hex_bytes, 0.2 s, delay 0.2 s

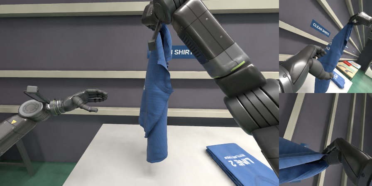R 77 -139 511, 46 10 88, -80 -37 46, 0, tips 14 42 124, 22 50 126, 4 49 126, -12 47 122, -28 49 109. L -168 164 405, 97 23 -11, -20 42 -88, 73, tips 15 -3 124, 21 -91 125, 4 -91 125, -12 -91 121, -28 -91 108. Base. Head 3 17. Camera 723, 0 30 96, 100 0 0

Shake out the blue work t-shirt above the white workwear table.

800800800800800800FFF8008008008008008008008008008008008008008008008037FA8028008008003CF800800800800800800800800800800800800800800800800800800800800
